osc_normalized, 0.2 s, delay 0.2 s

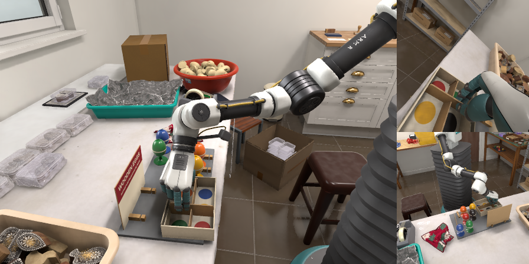R 545 -375 64, 8 2 -100, 70 71 7, 0, tips 15 41 124, 24 53 126, 7 54 125, -10 43 56, -22 42 51. Base. Camera 759 5 546, -49 -70 -52, -81 58 -2

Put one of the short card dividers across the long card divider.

[0.003, 0.002, -0.042, -0.008, -0.005, 0.007, 1.00, 0.000, 0.000, 0.000, 0.000, 0.000, 0.000, 0.000, 0.000, 0.000, 0.000, 0.000, 0.000, 0.000, 0.000, 0.000, 0.000, 0.000, 0.000]
